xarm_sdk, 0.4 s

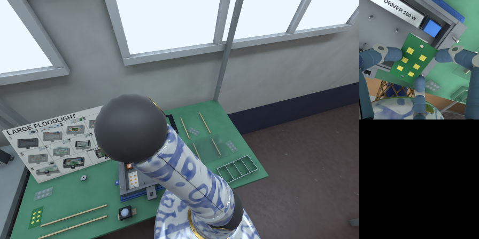R 352 126 917, 1 -7 -100, 1 -100 7, 51, tips 0 -35 137, 27 17 137, -27 17 137. Base. Camera 13 129 1604, 61 -19 -77, -29 -96 0
arm.set_servo_cartesian([352.2, 126.3, 917.2, 176.1, -0.7, 0.5])
arm.set_gripper_position(302)
arm.move_thumb(0.0, -35.2, 136.8)
arm.move_index(27.3, 17.2, 136.9)
arm.move_middle(-27.2, 17.3, 137.1)
base.move(0.0, 0.0, 0.0)

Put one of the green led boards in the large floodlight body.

arm.set_servo_cartesian([328.5, 160.1, 867.6, 178.3, -0.4, 0.5])
arm.set_gripper_position(211)
arm.move_thumb(0.0, -31.0, 135.7)
arm.move_index(26.7, 15.7, 136.4)
arm.move_middle(-26.2, 15.3, 136.5)
base.move(0.0, -0.1, 0.0)
